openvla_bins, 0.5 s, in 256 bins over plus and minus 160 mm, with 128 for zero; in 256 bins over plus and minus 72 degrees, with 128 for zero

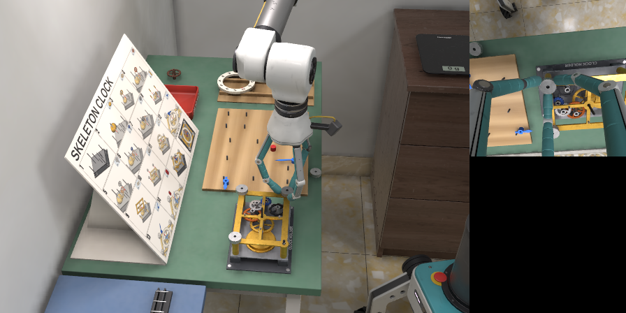R 105 68 1270, 2 76 65, -66 50 -56, 20, tips 0 -17 199, 15 7 199, -13 8 199. Base. Camera 946, -2 -76 -65

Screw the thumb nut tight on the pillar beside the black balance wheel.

128 129 128 130 205 193 6 128 131 127 124 127 126 131 126 127 128 128 128
